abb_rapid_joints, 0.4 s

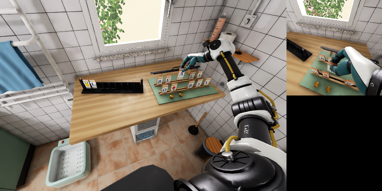R joints 33 67 78 86 -75 14, 510 -545 191, 12 51 -85, 97 -23 0, 2, tips 15 37 124, 23 55 125, 6 54 126, -10 40 59, -21 40 53. Torso joints 328. Base. Camera 88 -44 570, 62 -33 -72, -45 -89 2
MoveAbsJ [33.1,66.9,78.0,86.3,-74.6,13.9], vmax, fine, tool0;
g_MoveTo 2.1;
Set_thumb [15.3,37.5,124.2];
Set_index [23.3,54.7,125.5];
Set_middle [6.3,54.5,125.6];
Set_ring [-9.7,40.5,58.8];
Set_little [-21.2,39.9,53.3];
Set_torso [328.2];
Set_base [0.0,0.0,0.0];

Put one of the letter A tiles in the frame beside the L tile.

MoveAbsJ [35.2,54.7,91.8,68.9,-77.8,30.9], vmax, fine, tool0;
g_MoveTo 0.0;
Set_thumb [17.1,50.6,119.8];
Set_index [21.9,47.9,122.5];
Set_middle [5.8,47.2,122.3];
Set_ring [-9.7,42.3,55.6];
Set_little [-21.1,40.7,51.8];
